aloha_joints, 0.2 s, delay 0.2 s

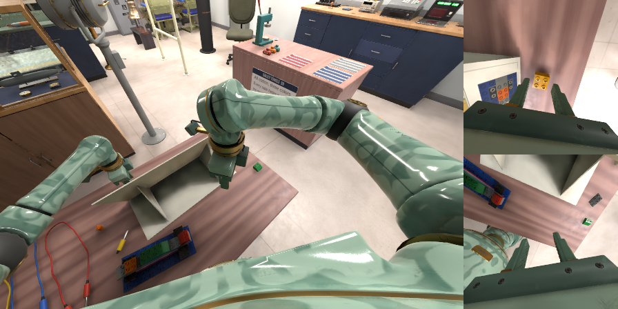R joints 77 22 -73 123 133 -136 86, 332 -55 253, 0 0 -100, 89 -46 0, 49. L joints 47 36 -46 73 86 -107 -13, 516 318 43, -1 0 -100, 94 34 -1, 45. Torso joints 383. Base. Camera 124 -17 613, 60 -14 -79, -23 -97 0
[0.816, 0.626, -0.802, 1.272, 1.497, -1.871, -0.232, 0.40, 1.348, 0.386, -1.274, 2.155, 2.317, -2.381, 1.507, 0.45, 0.383, 0.000, 0.000, 0.000]

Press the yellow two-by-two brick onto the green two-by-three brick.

[0.801, 0.598, -0.806, 1.212, 1.445, -1.807, -0.287, 0.40, 1.348, 0.386, -1.274, 2.155, 2.317, -2.381, 1.507, 0.45, 0.383, 0.000, 0.000, 0.000]
